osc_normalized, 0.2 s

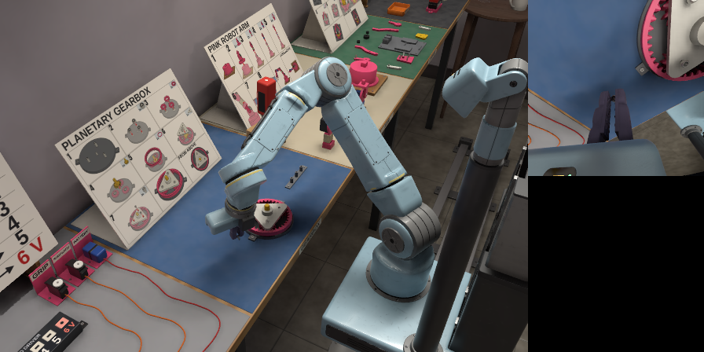R 403 228 59, 15 -8 -99, -50 -87 -1, 8. Base. Camera -79 922 900, 40 -67 -62, -87 -50 -1

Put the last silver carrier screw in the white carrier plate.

[-0.003, -0.071, 0.076, -0.103, -0.113, -0.467, 1.00, 0.000, 0.000, 0.000]
